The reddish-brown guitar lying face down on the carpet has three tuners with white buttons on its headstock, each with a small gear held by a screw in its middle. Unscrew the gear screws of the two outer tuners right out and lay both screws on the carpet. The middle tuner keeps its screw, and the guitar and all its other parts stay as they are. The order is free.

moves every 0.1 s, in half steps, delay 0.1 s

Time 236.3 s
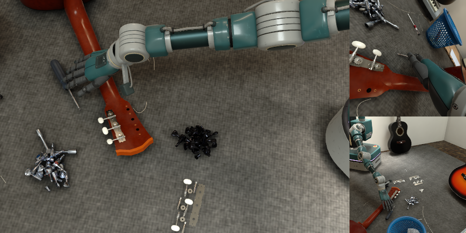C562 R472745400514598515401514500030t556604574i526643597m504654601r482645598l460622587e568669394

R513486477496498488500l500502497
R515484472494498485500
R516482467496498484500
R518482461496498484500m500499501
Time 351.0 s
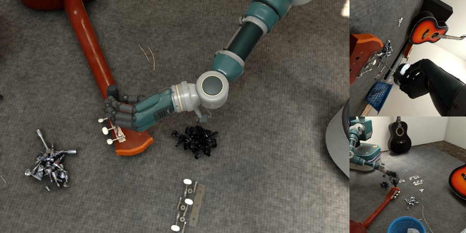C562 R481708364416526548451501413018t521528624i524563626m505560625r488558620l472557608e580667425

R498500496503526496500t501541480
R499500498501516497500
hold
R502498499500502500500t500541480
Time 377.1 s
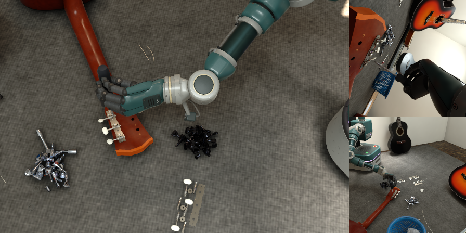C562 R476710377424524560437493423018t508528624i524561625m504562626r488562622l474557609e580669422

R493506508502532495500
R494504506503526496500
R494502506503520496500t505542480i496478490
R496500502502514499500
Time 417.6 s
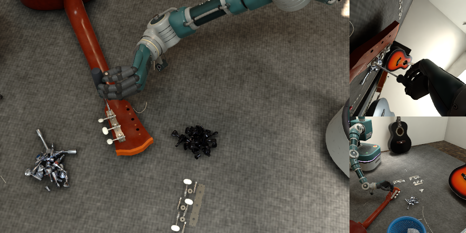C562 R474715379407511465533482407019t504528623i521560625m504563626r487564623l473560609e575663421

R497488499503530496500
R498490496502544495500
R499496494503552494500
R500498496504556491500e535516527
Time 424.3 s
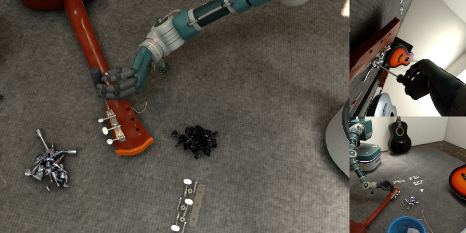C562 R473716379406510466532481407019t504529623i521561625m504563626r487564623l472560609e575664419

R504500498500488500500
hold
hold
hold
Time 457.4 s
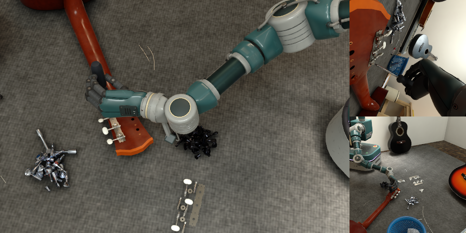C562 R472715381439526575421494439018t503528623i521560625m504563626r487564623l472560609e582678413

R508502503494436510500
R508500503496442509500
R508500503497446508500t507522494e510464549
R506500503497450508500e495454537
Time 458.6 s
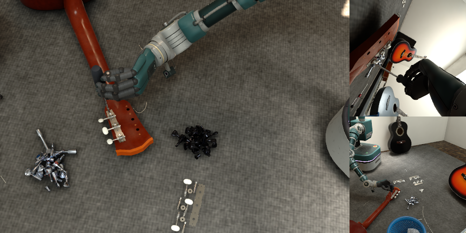C562 R474715380404511473525481405019t504528623i522560625m504563626r487564623l472560609e576662423

R504500498499480503500
hold
R502500499500498500500
hold
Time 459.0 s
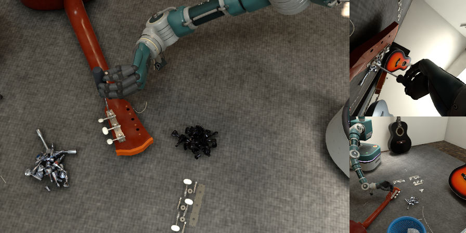C562 R474715379408510461536481409019t504528623i522560625m504563626r487564623l472560609e574665417

hold
R502492499
R500488500501502502500i499489496l501500500
R498486501502516499500
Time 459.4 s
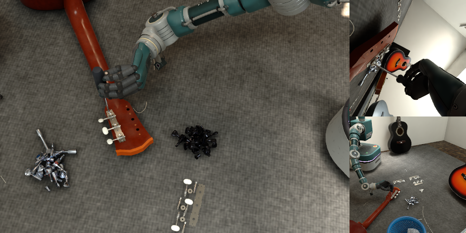C562 R474715379408510461536481409019t505528623i522560625m504563626r487564623l472560609e574664418

R497488499503532496500
R498490496503546494500e529470564
R499494494503554492500e530484548
R499496494504558491500
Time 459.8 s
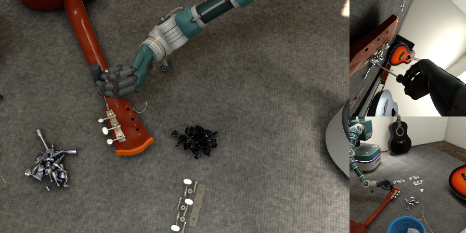C562 R473713380402514485512482402019t505528623i521560625m504563626r487563623l473560609e579659430

R500498496504552491500
R502500495504546491500
R500498496503542494500e524548490
R500498496503540494500
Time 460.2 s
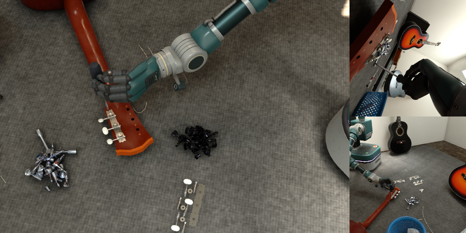C562 R473713380404520521476485404019t505528623i521560625m504563626r487563623l473560609e586666432

R496496497503546494500
R495498498505556493500t504523494l499500500
R495502496508564489500
R495502496507572487500
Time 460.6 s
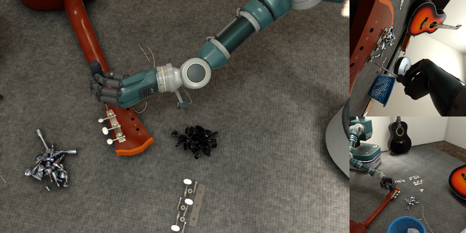C562 R472713381419523553444489418019t504528623i521560625m504563626r487563623l473560609e584673422

R492500497506582486500
R494498497506582486500
R495496496507574487500
R496496500506566490500
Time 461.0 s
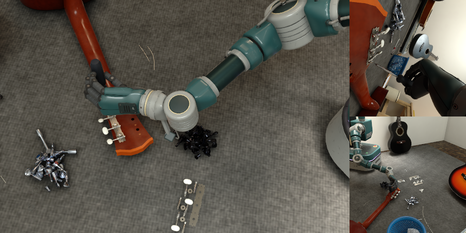C562 R472714382461527588408500460019t504528624i521560625m504563626r487563623l473560609e576680394

R496496500505554493500
R497498499506540494500
R500496500504524498500
hold
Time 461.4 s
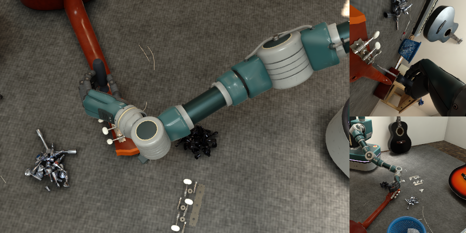C562 R472715382496526597400507494019t504528624i521560625m504563626r487563623l473560609e569672370

R501494502501502502500
hold
hold
R503498501
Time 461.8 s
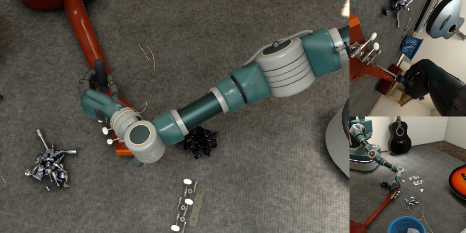C562 R472715382498525597400506496019t504528624i521560625m504563626r487563623l473560609e568671369

hold
R502498499
R503496496
R504498495
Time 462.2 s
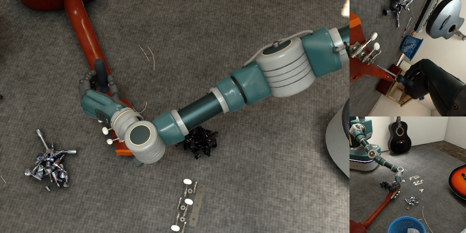C562 R472715382498525597400506496019t504528624i521560625m504563626r487563623l473560609e569671369

hold
R503500501
hold
R502500499
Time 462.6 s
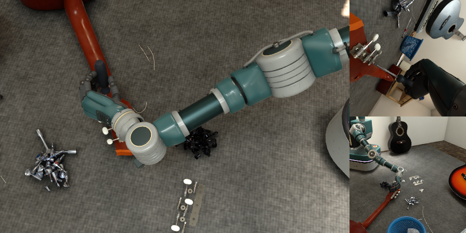C562 R473715382498525597400506496019t504528624i521560625m504563626r487563623l473560609e569672369

R502502499
R502502499
R502504499
R502504499501500502500
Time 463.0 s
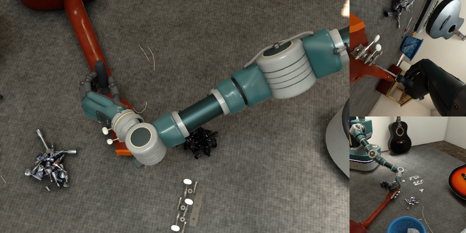C562 R473716382498525597400506496019t503528623i521560625m504563626r487564623l473560609e569671368

hold
hold
R504502498498496501500
R504502498498492501500
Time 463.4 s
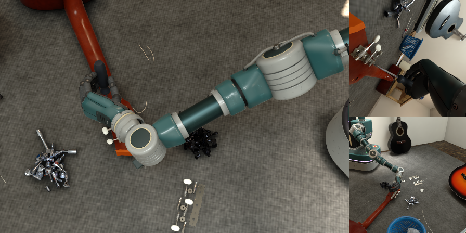C562 R473716381496525597400505495018t503528623i521560625m504563626r487564623l473560609e569672369

R505504502498486501500
R504504500496478502500
R507504501497468504500
R509504500497458506500e532530608
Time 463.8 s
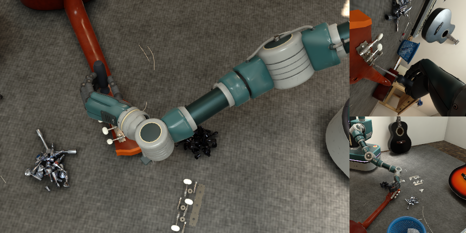C562 R473716381481526595402503480018t503528623i521560625m504563626r487564623l472560609e573679382

R509504500496448509500e536516624
R510504502496440509500
R512504501496436509500
R513504502494436510500t507523493m500494498
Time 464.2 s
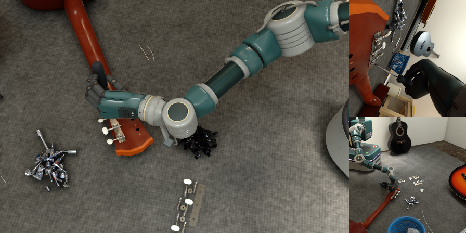C562 R473715381444525579418495443018t503528623i521560625m504563626r487564623l472560609e580679408

R511504503494434510500
R509504504496434509500
R509502504496440509500
R508502503496446509500e510464549
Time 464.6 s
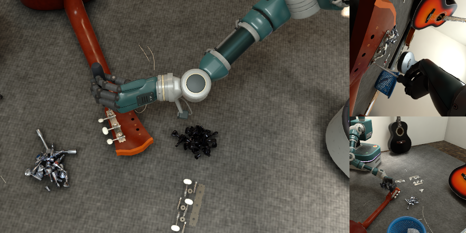C562 R473715380414522546451487414019t504528623i521560625m504563626r487564623l472560609e585672426

R506502503497450506500e496456536
R507502505498452505500
R506502506497454506500
R506502506497450506500
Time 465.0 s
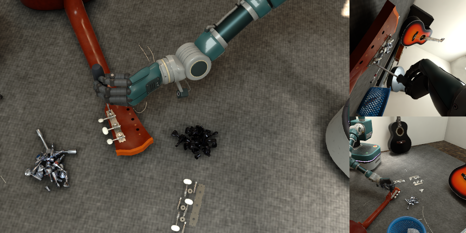C562 R474715380403518514483483403019t504528623i521561625m504563626r487564623l472560609e584663432

R506502506497444508500
R506502506497442508500
R505502504497446506500
R505502504498456505500
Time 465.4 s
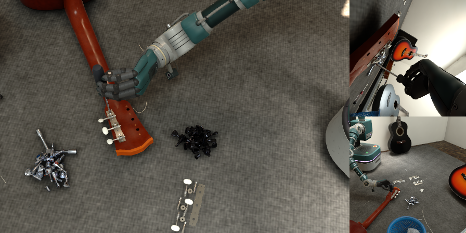C562 R474715380404511476521481404019t504528623i521561625m504563626r487564623l472560609e578661426

R504502503499468503500
R504502500501480502500
hold
R504502498500498500500
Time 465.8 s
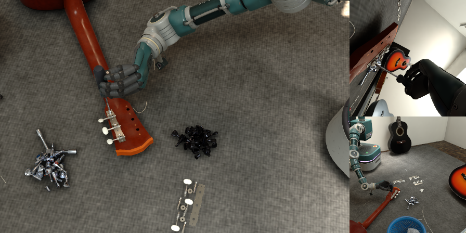C562 R475715380408509461537481409019t504528623i521561625m504563626r487564623l472560609e574665418

hold
hold
R503494501
R501488502503502501500
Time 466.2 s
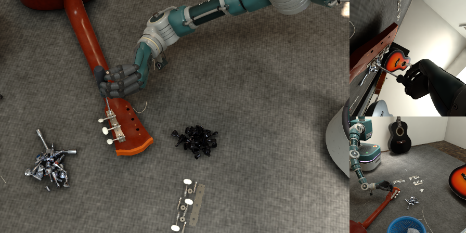C562 R475715380408510461537481409019t504528623i521561625m504563626r487564623l473560609e574665418

R499486503504516498500
R497486499503532496500
R500492496503546494500e527470560
R499494494503554492500e529484546
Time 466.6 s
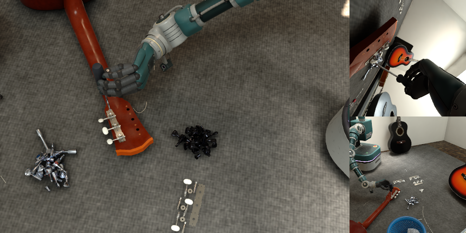C562 R474713380402513485512482402019t504528623i521561625m504563626r487564623l473560609e578659429

R501496493504556491500
R501500493504552491500
R501500493504546491500
R500498496503542494500e521544489
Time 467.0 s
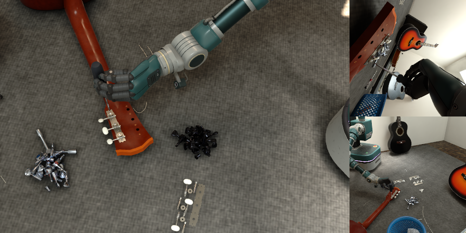C562 R474714380403519517480485403019t504528623i521561625m504563626r487564623l473560609e585663433

R498498496503542494500
R495498496505550493500
R495498496506560490500
R495498496507566487500
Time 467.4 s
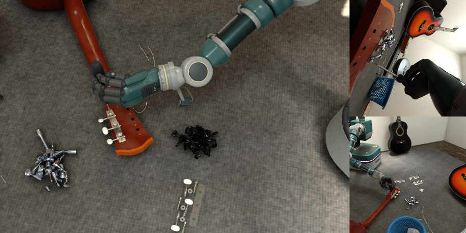C562 R473713381416523550447489416019t504528623i521561625m504563626r487564623l473560609e585671426

R493500495507576487500
R491500496509584486500
R493500495507580487500
R494496497505572488500
